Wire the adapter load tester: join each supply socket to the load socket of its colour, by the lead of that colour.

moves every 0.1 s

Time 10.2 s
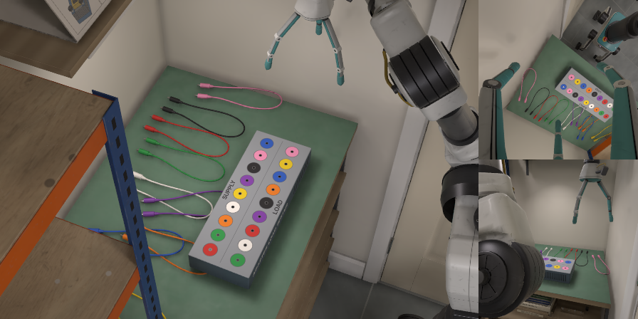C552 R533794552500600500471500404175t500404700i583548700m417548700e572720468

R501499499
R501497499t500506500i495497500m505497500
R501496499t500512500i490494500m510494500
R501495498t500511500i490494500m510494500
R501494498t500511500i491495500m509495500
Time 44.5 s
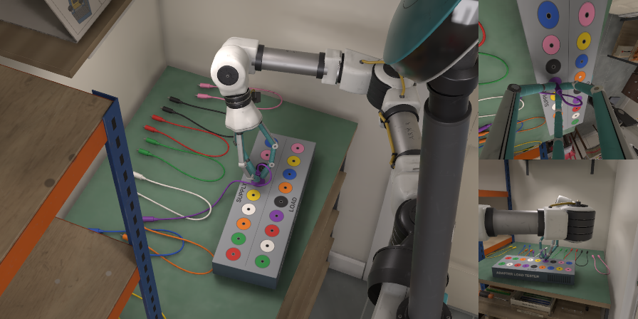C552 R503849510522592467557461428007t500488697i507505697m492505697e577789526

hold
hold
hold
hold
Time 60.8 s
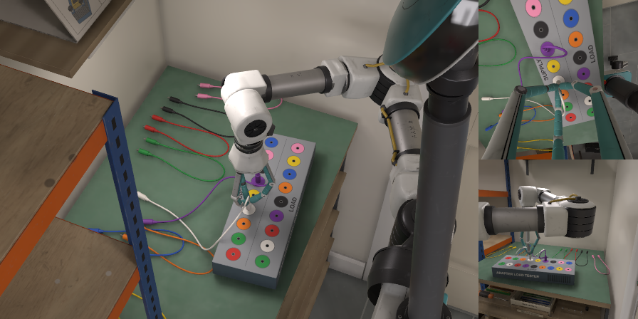C552 R497844489500600500544500410002t500495699i508505699m493504700e577786526

R501508501
R501511501t500509497i490494496m512493495
R501515500t500510497i488493495m514492494
R501518500t500509497i487491495m516491494
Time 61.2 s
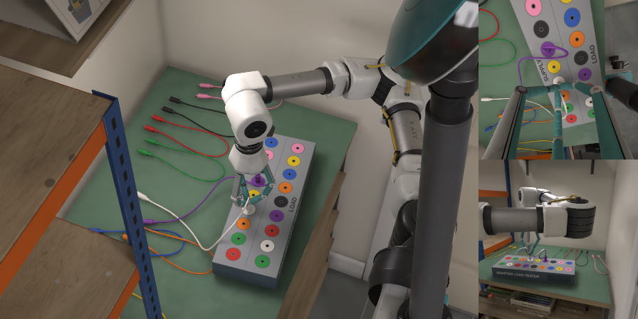C552 R497846490499600500544501410001t500499698i508506699m492504700e577787526

R501517501500500499500t500508497m516491493
hold
hold
hold
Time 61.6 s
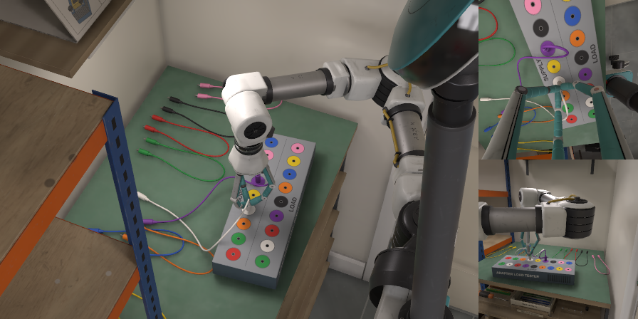C552 R497846489499600500544500410000t500500696i508507698m492505699e577787526

R501511503
R501507505
R501506506
R501507507
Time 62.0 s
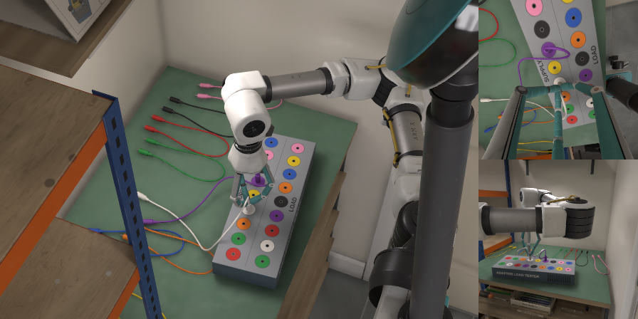C552 R497847491500600499544500410001t500499697i508507699m492505699e577787526

R501509504
R501511502
R501508498t500502500i493497498m511498497
Rt500504499i491495496m512497496
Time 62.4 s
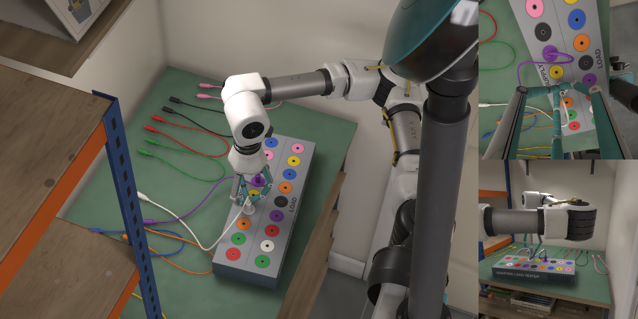C552 R497850492500600500544500410000t500500697i507504699m492500699e578788526

Rt500501500i494497497m510499497
R501499498t500501500i495497498m509499498
hold
Rt500501500
Rt500497501i497499499m505502498
R501499499t500490501i502502500m499505499
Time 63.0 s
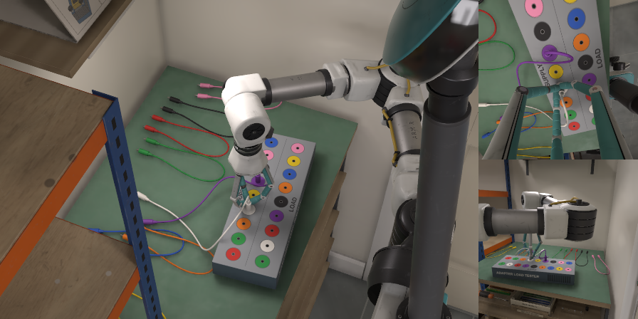C552 R497850492500600500544500410000t500499698i508504699m491500700e578788526

Rt500485501i506504500m495508499
R501498499m495507500
R501495497m495507501
R501492495m497506501
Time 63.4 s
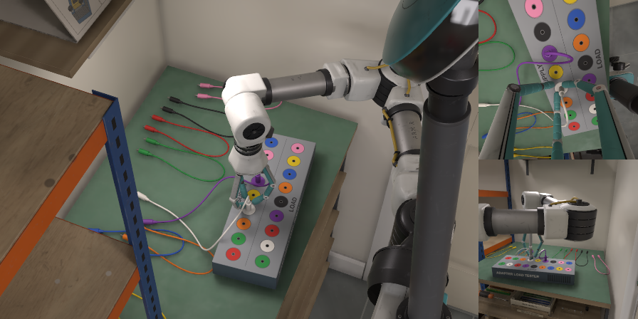C552 R497850492500600500544500410019t500484699i514508699m485507699e578788526

R501488493m499504500
R501487492m501501500
R501488493m501499500
R501490494m501498500
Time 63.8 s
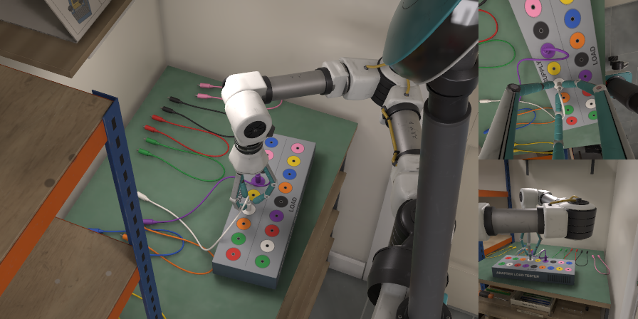C552 R498846490500600500544500410021t500484699i514508699m485510700e577787526

hold
R501496498
hold
hold
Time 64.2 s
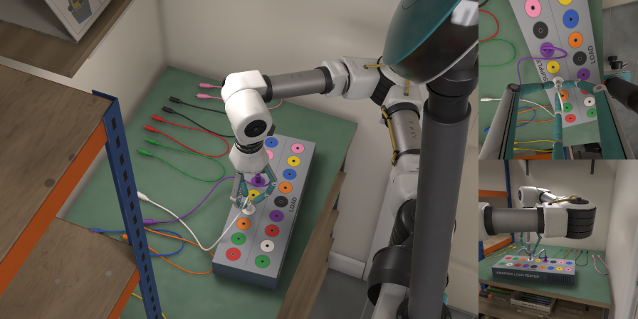C552 R498845490500600500544500410020t500484699i514508699m485508699e577787526

hold
Rt500502500i498499500m502499500
Ri496498499m504498499
Rt500506498i491495497m509495497
Rt500501500i499500500m501499500
